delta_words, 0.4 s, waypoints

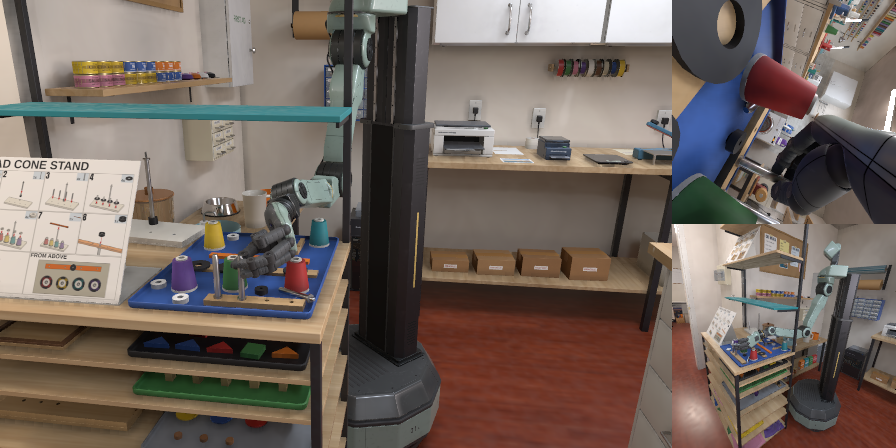R -179 379 917, -69 26 -67, 70 0 -72, 6, tips 19 44 148, 31 69 151, 8 69 150, -13 48 74. Base. Camera 1327, 0 31 95, 100 0 0

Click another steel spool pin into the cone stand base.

R up 5 close 6t502516494i498490497m500493497r500501495 B500500500
